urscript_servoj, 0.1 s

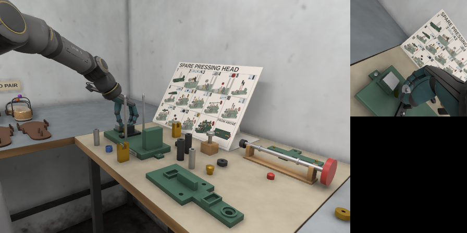R joints -56 55 -25 61 -8 41 50, 552 363 878, -1 -3 -100, 100 0 -1, 18, tips 14 24 104, 18 55 104, 3 54 105. Torso joints 511. Base. Camera 164 -355 1117, 63 73 -25, 76 -65 3
servoj([-0.9762, 0.9640, -0.4399, 1.0670, -0.1453, 0.7155, 0.8769])
rq_move(197)
set_thumb([0.014, 0.024, 0.104])
set_index([0.018, 0.055, 0.104])
set_middle([0.003, 0.054, 0.105])
set_torso([0.511])
set_base([0.000, 0.000, 0.0000])

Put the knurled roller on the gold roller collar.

servoj([-0.9765, 0.9670, -0.4402, 1.0685, -0.1454, 0.7120, 0.8785])
rq_move(244)
set_thumb([0.013, 0.031, 0.103])
set_index([0.018, 0.053, 0.104])
set_middle([0.003, 0.050, 0.104])
set_base([0.000, 0.000, 0.0001])
